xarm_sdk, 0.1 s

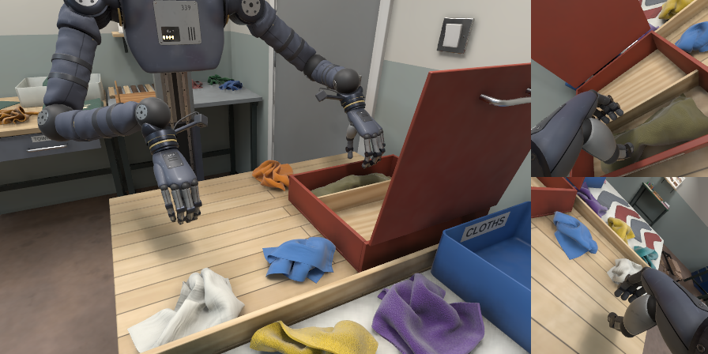R 546 -101 906, 3 1 -100, 99 16 3, 30, tips 16 26 123, 21 70 125, 4 72 125, -12 74 122, -28 76 109. L 506 394 927, 0 0 -100, -100 -8 0, 50, tips 15 -14 124, 21 -79 125, 4 -79 125, -13 -79 122, -27 -82 110. Base. Camera 1165 -195 1304, -81 37 -46, 41 91 1
right.set_servo_cartesian([545.9, -100.5, 906.1, 178.3, 0.0, 99.4])
right.set_gripper_position(267)
right.move_thumb(15.5, 25.9, 123.5)
right.move_index(20.7, 70.1, 125.0)
right.move_middle(4.2, 71.9, 124.8)
right.move_ring(-12.4, 73.9, 122.0)
right.move_little(-27.5, 76.0, 109.4)
left.set_servo_cartesian([505.7, 393.7, 926.7, 179.8, 0.0, -85.7])
left.set_gripper_position(442)
left.move_thumb(14.8, -14.4, 124.4)
left.move_index(21.2, -79.3, 125.2)
left.move_middle(4.2, -79.3, 124.9)
left.move_ring(-13.0, -79.5, 121.7)
left.move_little(-27.0, -81.8, 109.5)
base.move(0.0, 0.0, 0.0)

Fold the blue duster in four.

right.set_servo_cartesian([560.5, -65.5, 900.7, 178.8, -0.1, 99.1])
right.set_gripper_position(339)
right.move_thumb(15.4, 20.3, 123.8)
right.move_index(20.7, 73.7, 125.1)
right.move_middle(4.1, 73.4, 124.9)
right.move_ring(-12.4, 73.7, 122.0)
right.move_little(-27.6, 75.9, 109.5)
left.set_servo_cartesian([505.5, 393.5, 926.8, 179.8, 0.0, -85.7])
left.set_gripper_position(443)
left.move_thumb(14.9, -14.1, 124.4)
left.move_index(21.2, -79.4, 125.2)
left.move_middle(4.2, -79.4, 124.9)
left.move_ring(-12.9, -79.6, 121.7)
left.move_little(-27.0, -81.9, 109.5)
